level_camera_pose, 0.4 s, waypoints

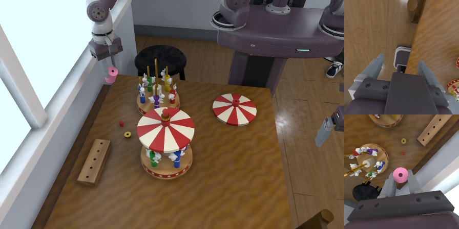R -216 571 746, 2 100 -3, -77 -1 -64, 33. L 468 595 446, 0 100 0, -99 0 16, 94. Base. Camera 829, 0 73 68, 100 0 0
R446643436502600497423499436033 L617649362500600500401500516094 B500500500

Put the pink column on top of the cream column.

R464635449512595471409500460023
